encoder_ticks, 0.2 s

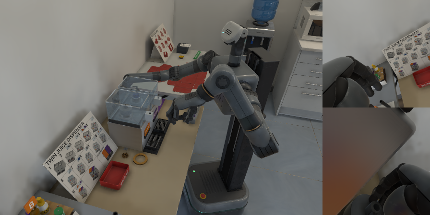R joints 40 37 -13 48 83 -58 -62, 702 -354 65, 15 14 -98, 71 67 21, 14, tips 16 30 123, 25 60 125, 6 62 124, -13 40 60. L joints 17 82 38 113 92 -102 16, 450 431 556, 9 -2 -100, -98 17 -9, 34, tips 16 -21 123, 26 -72 125, 6 -72 124, -13 -40 67. Torso joints 641. Base. Camera 644 1095 1115, -14 -79 -59, -99 17 1
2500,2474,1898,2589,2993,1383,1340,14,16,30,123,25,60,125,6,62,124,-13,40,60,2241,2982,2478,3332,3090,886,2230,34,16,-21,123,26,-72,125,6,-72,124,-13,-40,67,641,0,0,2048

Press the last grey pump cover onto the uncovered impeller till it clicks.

2488,2489,1900,2635,2986,1373,1375,0,19,50,116,24,49,121,6,53,120,-13,41,58,2241,2982,2477,3332,3090,887,2229,34,16,-21,123,26,-72,124,6,-72,124,-13,-40,66,641,0,0,2048
